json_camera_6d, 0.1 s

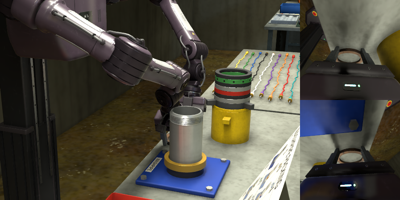R 87 141 1448, 14 77 63, -94 -10 33, 68. L 129 107 1558, -13 99 -8, 94 10 -32, 68. Camera 583, 0 -95 -30
{"right": {"position": [0.087, 0.141, 1.448], "rotation": [-0.320, 0.635, -0.703, -0.937, -0.103, 0.334], "gripper": 0.068}, "left": {"position": [0.129, 0.107, 1.558], "rotation": [0.313, 0.122, 0.942, 0.941, 0.098, -0.325], "gripper": 0.068}}

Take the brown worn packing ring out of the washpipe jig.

{"right": {"position": [0.085, 0.137, 1.449], "rotation": [-0.313, 0.658, -0.685, -0.938, -0.102, 0.330], "gripper": 0.066}, "left": {"position": [0.128, 0.106, 1.555], "rotation": [0.316, 0.150, 0.937, 0.938, 0.098, -0.332], "gripper": 0.066}}
